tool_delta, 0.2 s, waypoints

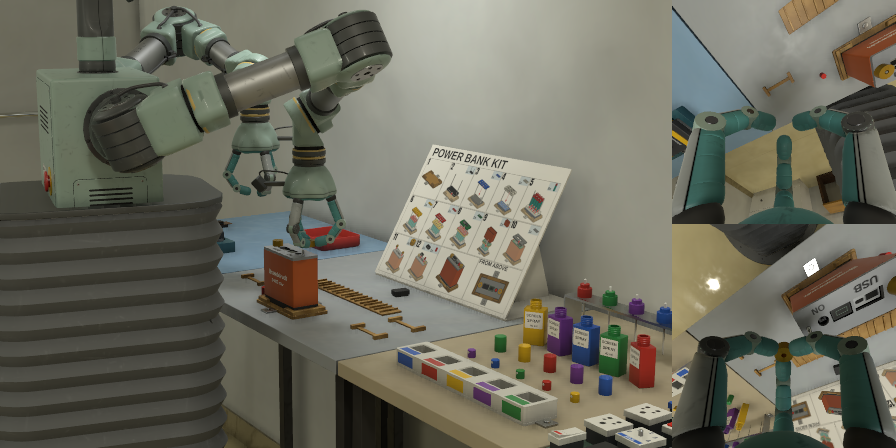R -49 442 1959, 0 100 -1, 50 0 86, 14, tips 0 -16 132, 13 7 131, -13 7 132. L -163 394 2222, 0 100 -1, 52 -1 -86, 22, tips 0 19 132, 16 -9 132, -16 -9 132. Base. Camera 577, 0 20 98, 100 1 0

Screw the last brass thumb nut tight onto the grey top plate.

R524519505500500474486t500506497i491493493m509495494 L509461487501500500502t500501500i501499500m500500500 B500500500
